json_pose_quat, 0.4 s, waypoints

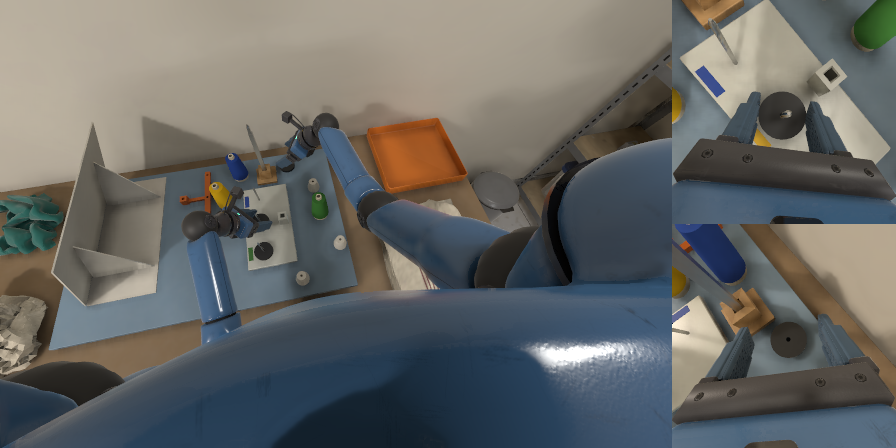R 705 0 86, 35 59 -73, 86 -52 0, 80. L 488 127 65, 36 -48 -80, -80 -60 0, 56. Base. Camera 79 0 792, 41 -12 -90, -27 -96 1
{"right": {"position": [0.705, 0.000, 0.086], "rotation": [0.182, -0.810, -0.457, -0.319], "gripper": 0.080}, "left": {"position": [0.488, 0.127, 0.065], "rotation": [0.141, 0.850, -0.422, 0.283], "gripper": 0.056}, "base": [0.000, 0.000, 0.000]}

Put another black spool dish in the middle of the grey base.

{"right": {"rotation": [0.181, -0.811, -0.456, -0.319]}, "left": {"position": [0.488, 0.128, 0.051], "rotation": [0.140, 0.850, -0.422, 0.284], "gripper": 0.052}}
